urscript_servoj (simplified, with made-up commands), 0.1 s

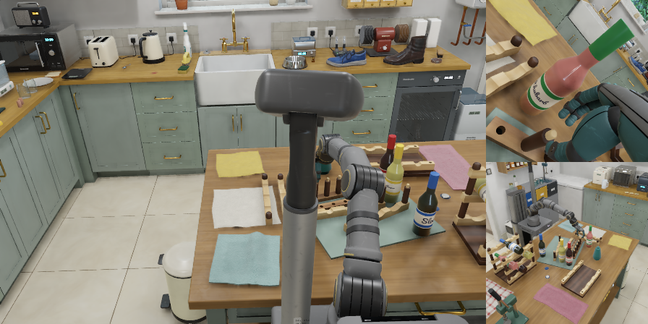R joints 14 45 20 63 -14 37 -1, 676 -6 118, 0 0 -100, 100 8 0, 32, tips 13 17 104, 20 62 105, 5 62 105. Torso joints 579. Base. Camera -539 232 908, 86 2 -51, 0 -100 -4
servoj([0.2502, 0.7926, 0.3459, 1.1001, -0.2473, 0.6457, -0.0098])
rq_move(154)
set_thumb([0.013, 0.017, 0.104])
set_index([0.020, 0.062, 0.105])
set_middle([0.005, 0.062, 0.105])
set_torso([0.579])
set_base([0.000, 0.000, 0.0000])

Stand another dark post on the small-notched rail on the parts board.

servoj([0.2525, 0.8001, 0.3432, 1.1153, -0.2485, 0.6225, -0.0098])
set_middle([0.005, 0.061, 0.105])
set_base([0.000, 0.000, -0.0001])
